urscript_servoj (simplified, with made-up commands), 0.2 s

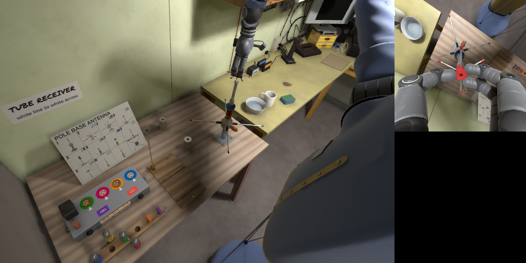R joints 139 66 -130 126 -83 20 41, 564 -434 1290, -2 3 -100, -24 97 3, 14, tips 0 -20 158, 15 18 160, -15 16 160. Torso joints 893. Base. Camera 251 412 1837, 35 -57 -74, -82 -57 6
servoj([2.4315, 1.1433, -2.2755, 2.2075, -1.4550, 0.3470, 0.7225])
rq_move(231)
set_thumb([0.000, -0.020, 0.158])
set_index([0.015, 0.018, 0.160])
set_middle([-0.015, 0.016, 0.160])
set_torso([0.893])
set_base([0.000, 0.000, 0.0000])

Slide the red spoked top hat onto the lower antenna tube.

servoj([2.4286, 1.1444, -2.2960, 2.2116, -1.4362, 0.3317, 0.7249])
rq_move(255)
set_thumb([0.000, -0.016, 0.157])
set_index([0.015, 0.011, 0.156])
set_middle([-0.015, 0.012, 0.158])
set_base([0.000, 0.000, 0.0001])
